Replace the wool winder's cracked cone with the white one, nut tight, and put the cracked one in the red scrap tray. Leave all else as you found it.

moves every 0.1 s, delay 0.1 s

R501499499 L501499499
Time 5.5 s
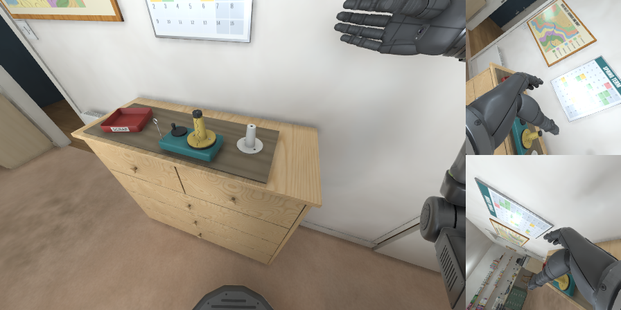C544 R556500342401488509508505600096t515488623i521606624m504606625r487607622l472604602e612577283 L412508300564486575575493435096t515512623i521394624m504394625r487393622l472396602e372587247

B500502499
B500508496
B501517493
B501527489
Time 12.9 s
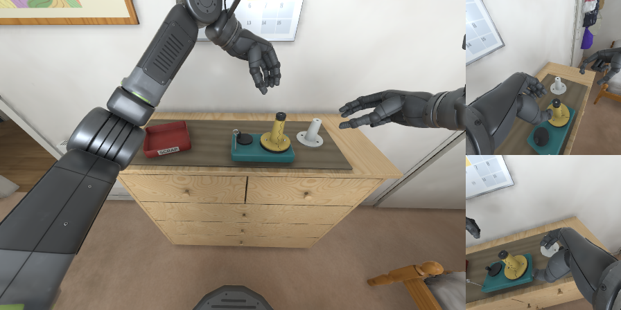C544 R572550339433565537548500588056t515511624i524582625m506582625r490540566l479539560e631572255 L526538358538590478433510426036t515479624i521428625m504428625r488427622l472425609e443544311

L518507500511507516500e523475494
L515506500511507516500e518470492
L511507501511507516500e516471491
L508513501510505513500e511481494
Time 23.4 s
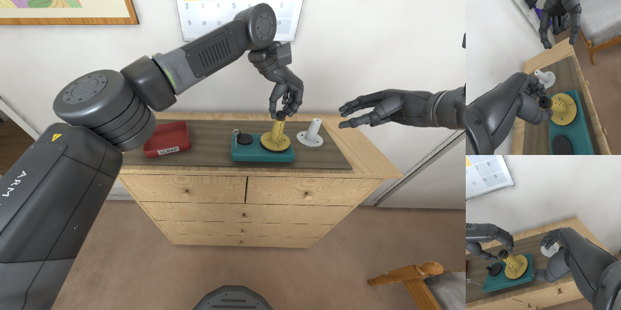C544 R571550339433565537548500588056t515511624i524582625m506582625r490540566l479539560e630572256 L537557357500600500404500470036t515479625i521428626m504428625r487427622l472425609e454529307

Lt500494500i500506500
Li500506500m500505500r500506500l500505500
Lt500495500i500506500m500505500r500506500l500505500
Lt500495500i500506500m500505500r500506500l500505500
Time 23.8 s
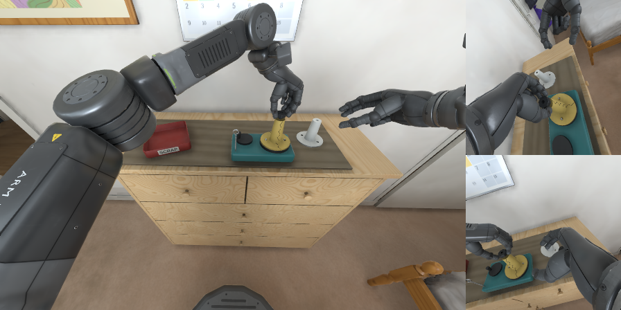C544 R571550339433565537548500588056t515511624i524582625m506582625r490540566l479539560e630572256 L537557357500600500404500470025t515473625i521434626m504433626r487433622l472430609e454529307

Lt500499500i500502500m500501500r500506500l500506500
Lt500494498i500503499m500502499l500506500
Lt501488496i500506497m500503498
Lt501485495i500508497m500504498
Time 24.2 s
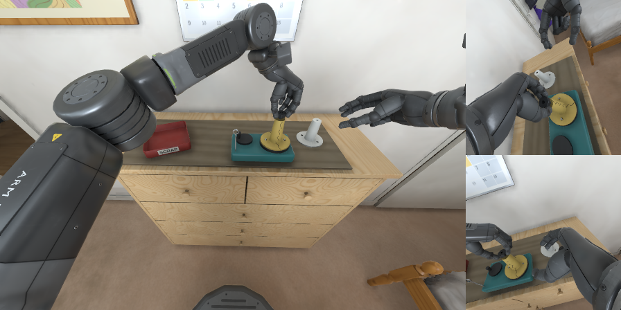C544 R571550339433565537548500588056t515511624i524582625m506582625r490540566l479539560e630572256 L537557357500600500404500470022t515472625i521436626m504434626r487440622l472438609e453529307

Lt501486496
L499498499500494500500t500491498i499506499r500501500
Re500500500 L500498500500479500500e493486496
L500498500500465500500
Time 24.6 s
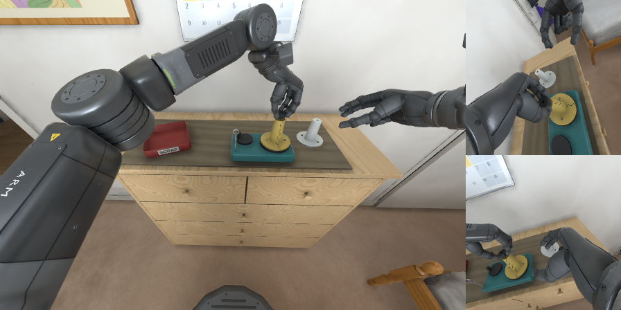C544 R571550339433565537548500588056t515511624i524582625m506582625r490540566l479539560e630572256 L537557357500600499406500465021t515471624i521436625m504434625r487441622l472439609e453529307

L499498500501458500500
L499499500500457500500
L499499500500457500500e514484491
L499499500500457500500i500506498e522496495
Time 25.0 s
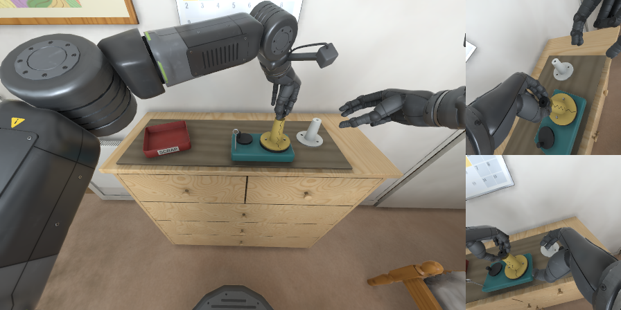C544 R571550339433565537548500588056t515511624i524582625m506582625r490540566l479539560e630572256 L537557358500600500446500416021t515471624i521436626m504434625r487441622l472439609e453518303

L499499500500457500500t500489497i500507498e530503497
L498498500500459500500t500487497m500505499
L498497499500463500500t500486496i499508497e534501492
L498497499500467500500t500488497i499507498e534505492
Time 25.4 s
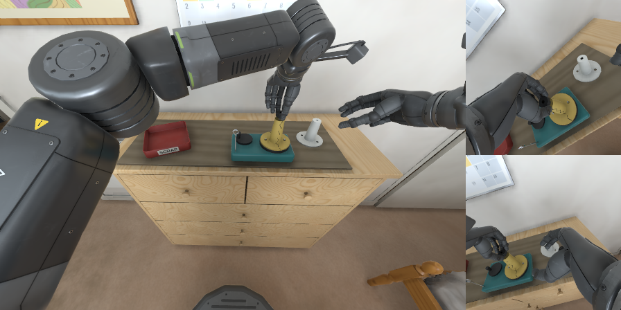C544 R571550339433565537548500588056t515511624i524582625m506582625r490540566l479539560e630572256 L537557358500600500493500400021t516471624i521436626m504434626r487441622l472439609e461518302

L498497499500469500500t500491497i500506498m500504498
L498498499500474500500
L498498498500485501500t499491498
hold
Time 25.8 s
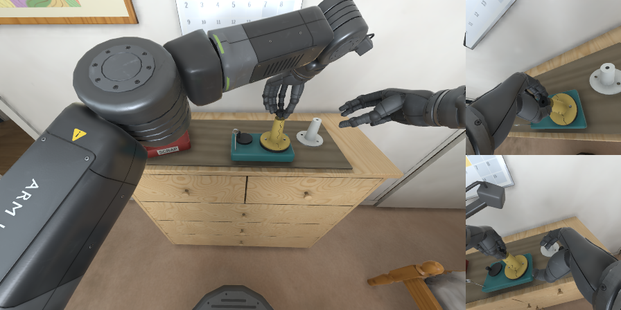C544 R571549339433565537548500588056t515511624i524582625m506582625r490540566l479539560e630572256 L537556358501600500532500405021t516471624i521436625m504434625r487441622l472439609e473520298

hold
Lt499488497i499507498
L498498498t500486496i499508498m501505498
L498492498
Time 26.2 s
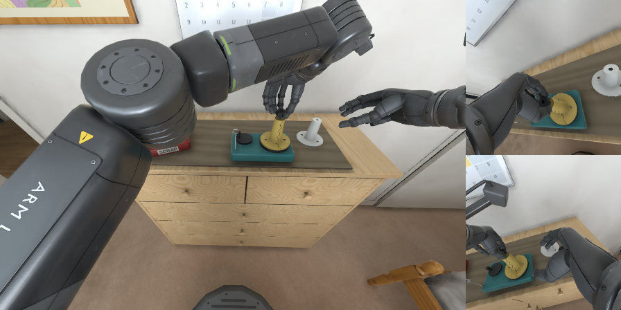C544 R571549339433565537548500588056t515511624i524582625m506582625r490540566l479539560e630572256 L537556358500600500534500406021t516471624i521436625m504434625r487441622l472439609e475520297

L498484498
L491478499502502500500t499487496
L483477500503504500500t500491498i499506499m500504499
L467484503506506501500
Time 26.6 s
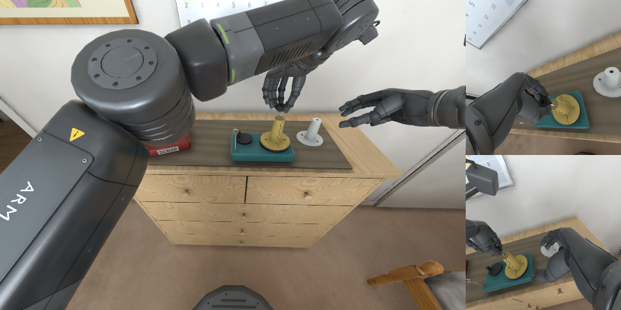C544 R571549339433565537548500588056t515511624i524582625m506582625r490540566l479539560e630572256 L535550358499600501532501405021t515471624i521436625m504434625r487441622l472439609e475518297

L453493505508509502500
L443500506509510503500i500506498e429491510
L441502505509511503500e429493504
L442501504509511503500e432497499
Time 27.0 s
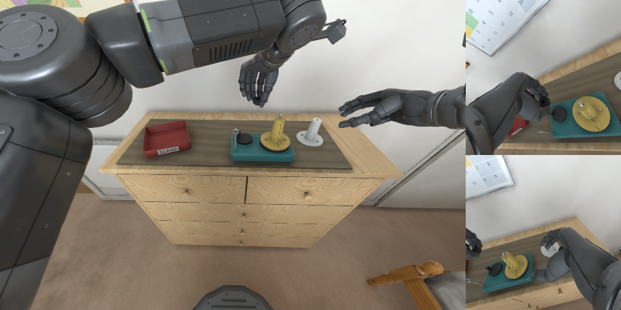C544 R571550339433565537548500588056t515511624i524582625m506582625r490540566l479539560e630572256 L517548361497599512521513403021t515471624i521437626m504434625r487441622l472439609e453514301

L442502504510511503500e432503495
L442502505510510503500e434507491
L442502505509510503500e437510487
L442501505509510503500e438513483
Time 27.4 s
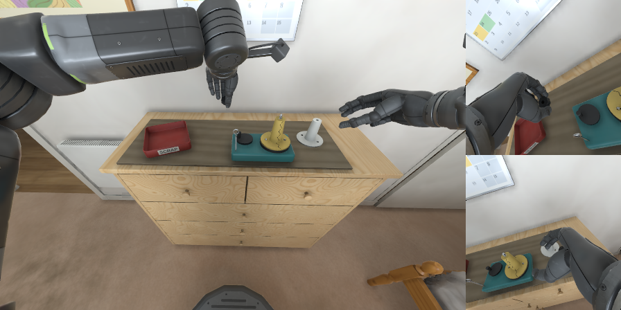C544 R571550339433565537548500588056t515511624i524582625m506582625r490540566l479539560e631572256 L491549365496596528503528404021t515471624i521437625m504434625r487441622l472439609e419515298

R498499499 L442502505509511503500e440516479
R491502503 L442502505509511503500e441520475
R482506508 L442502505509510503500e445522472
R475509512 L441502506510510503500t502490498e448524468
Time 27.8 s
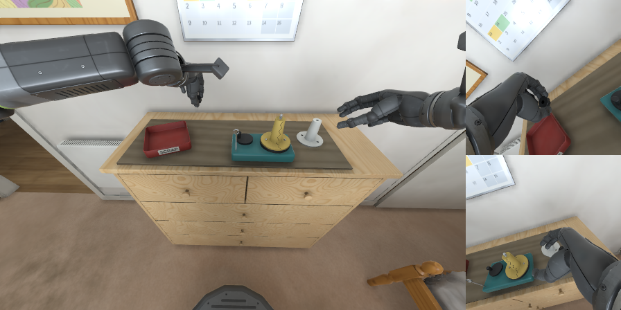C544 R570550340433565537548500588056t515511624i524582625m506582625r490540566l479539560e630572257 L471550367497592539490539408021t515471624i521437625m504434625r487441622l472439609e402520291

R473510513 L441502506510510502500t502489497e451525464
R473511513 L440503506510511502500t502488496i499506498m500505498e456527462
R474509513 L442502506510511503500t501487496i499507498e463524462
R474510513 L441502506510510503500t501487496i499508497
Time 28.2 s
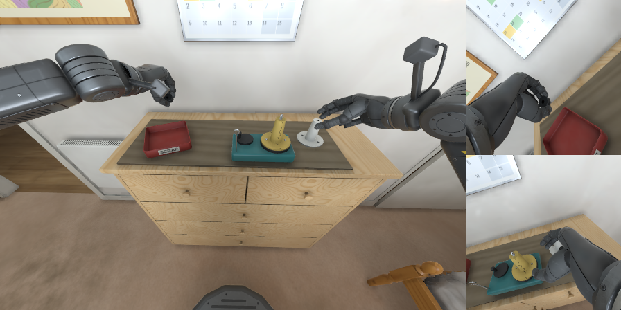C544 R560555346433565537548500588056t515511624i524582625m506582625r490540566l479539560e625576266 L448551370501586552475550417021t516471624i521436625m504434625r487441622l472439609e382530277

R474509513 L442502505510510503500i500508498
R478509511 L444502505509510502500
R483506508 L447502505509510502500
R491503504 L455501505508508502500
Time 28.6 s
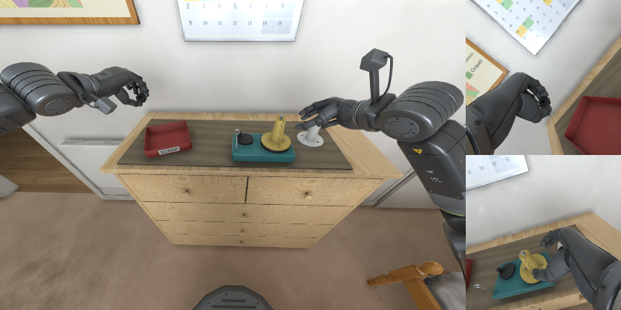C544 R550559351433565537548500588056t515511624i524582625m506582625r490540566l479539560e619579274 L426552373506578562462559429021t516471624i521436626m504434625r487441622l472439609e372539263

R497501501 L464500504507507502500
L479499502
L491499500502502501500
hold
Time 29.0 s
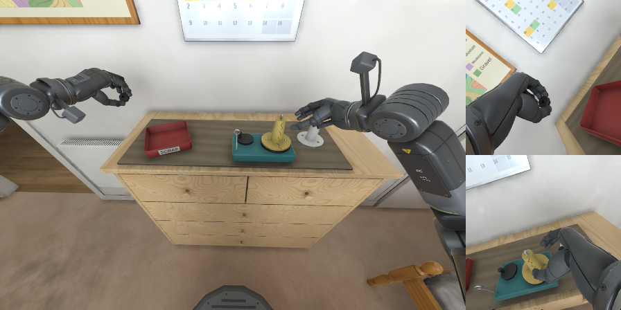C544 R548560352434565537548500588056t515511624i524582625m506582625r490540566l479539560e618580276 L413553375510574567456563437021t516471624i521436626m504434625r487441622l472439609e368543257

hold
hold
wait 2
R502499499 L503498499
R503499499 L504498499
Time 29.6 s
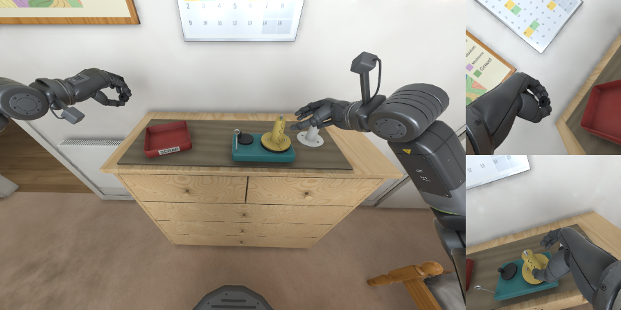C544 R548560352433565537548500588056t515511624i524582625m506582625r490540566l479539560e617580276 L413553375510573567455564437021t516471624i521436626m504434625r487441622l472439609e368543257

hold
hold
hold
R493505503t500504500i500497500m500497500
R486512507499500500500t500506500i500498500m500498500
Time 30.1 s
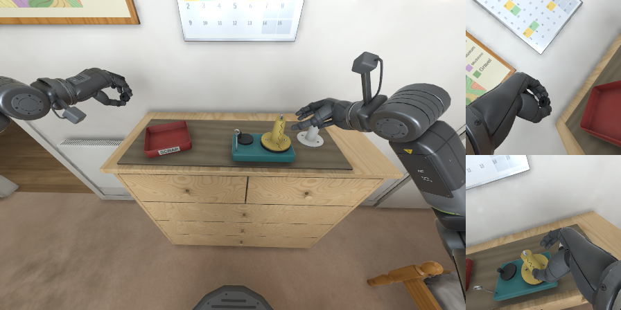C544 R549560352433565537548500588056t515511624i524582625m506582625r490540566l479539560e618580276 L414552375510573567455563437021t516471624i521436626m504434625r487441622l472439609e368543257

R481516510t501521497i499490499m500491498r500500498l500500498
R482516510t500501500i500499500m500499500r499500500l500499500
R484514508t501515497i500491499m500491498r500500498l500500499
R488511505t499492501i501502500m500501501r500500501l500500501
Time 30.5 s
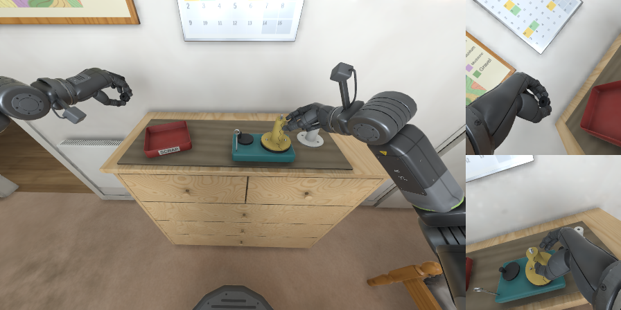C544 R542566356433565536548501588036t516524623i523575625m506576624r490540565l479539559e613583279 L414553375510573567455563437021t516471624i521436626m504434625r487441622l472439609e368543257

R494505502
Rt499489501
R501499499t500496500
hold
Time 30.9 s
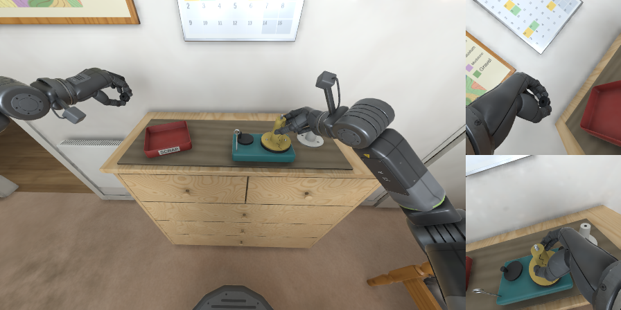C544 R539569357433565536548501588045t515517624i524577625m506577625r490540566l479539560e611585281 L414552375510573567455563437021t516471624i521436626m504434625r487441622l472439609e368543257

hold
Rt500506500i500496500m500495500
Rt500505500
Rt500505500i500496500m500495500
Rt500504500i500496500m500495500
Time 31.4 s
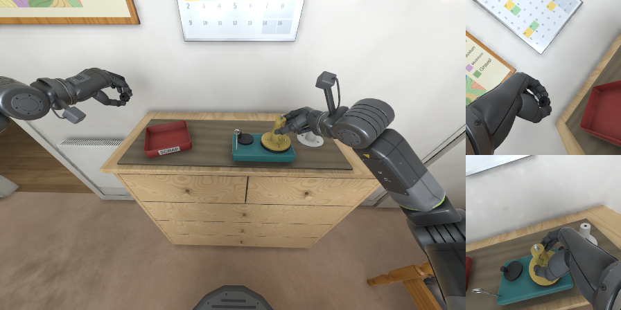C544 R539569357433565536548501588038t515520624i524574625m506573625r490540566l479539560e611585281 L414552375510573567455563437021t516471624i521436626m504434625r487441622l472439609e368543257

Ri500496500m500495500 Lt500487497i499509497m501506498
Rt500503500i500496500m500500499
Rt500503500i500496500m500500499
Rt500503500i500496500 Lt501489497i499507498m500505498
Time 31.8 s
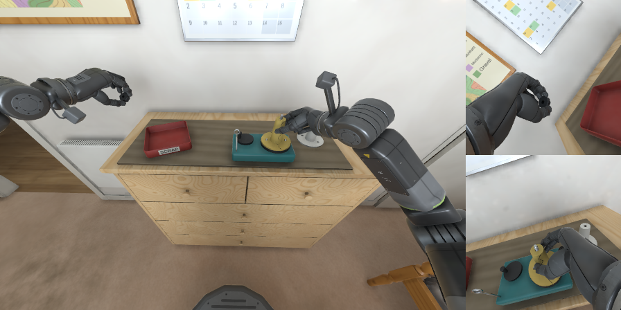C544 R539569357434565536548501588030t515524624i524569625m506570626r490540566l479539560e611585280 L414552375510573567455563437021t515471624i521437625m504434625r487441622l472439609e368543257

Rt500504500i500501500m500501500 Lt501491498i500505499m500504499
Ri499499500m500499500
Rt501510498i499494499m500495499r500501498l500500498
Rt502517494i499489497m500490497r500500497 Li499506498
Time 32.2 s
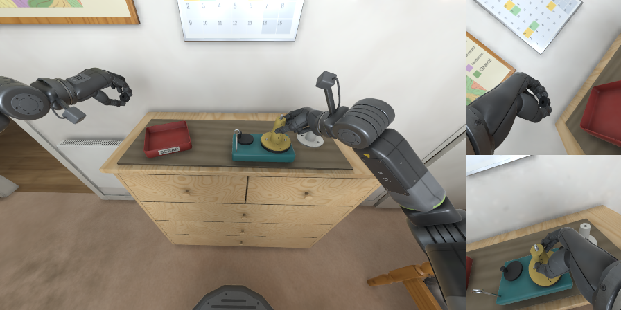C544 R539569357433565536548501588028t515527624i524569625m506571625r490540566l479539560e611585281 L414552375510573567455563437021t515472624i521437626m504434625r487441622l472439609e368543257

R501496499t502519494i499488497m500490497r500500497l501500497
R500489499t502520494i498488497m500490497r500500497
R500479499r500500497l501501497
R501471499r500500497
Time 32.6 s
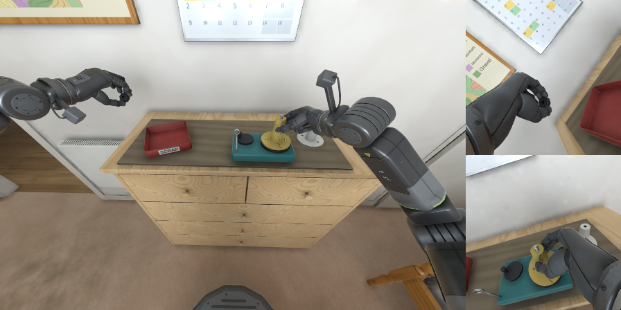C544 R539566357434565536548501588025t515528624i524568625m506569625r490540562l479539556e610583282 L414552375510573567455563437021t515472624i520437625m504435625r487441622l472439609e368543257

R501463499r500500497l500500498e492483516
R501456499r500500497l500500498
R500452499
R499450499r500501498l500501498
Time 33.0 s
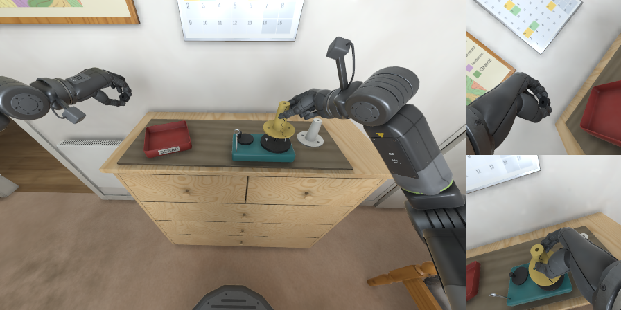C544 R539554357433565536548501588025t514528624i523568625m506569625r491540559l479540554e608577287 L414552375510573567455563437021t515472624i520437625m504435625r487441622l472439609e368543257

R489457501
R474468504501499500500
R458483506500497500500r499501499l500501499
R448494508500496500500e462492523
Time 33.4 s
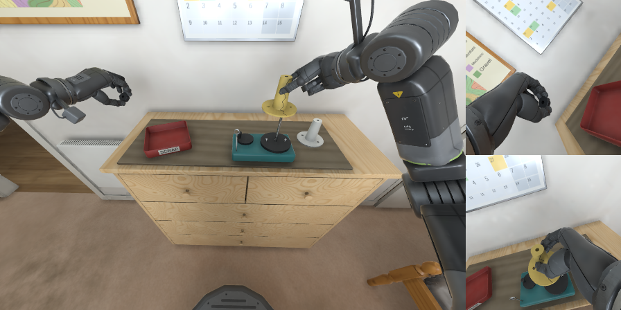C544 R532536359433565536547500588025t514528624i523568625m506569625r491541557l479541552e598563298 L414552375510573567455563437021t515472624i520437625m504435625r487441622l472439609e368543257

R445502508500496500500e461497520
R444505508501496501500t503520494r500502499e461499517
R446506508501496501500e462499514
R446509508501496500500
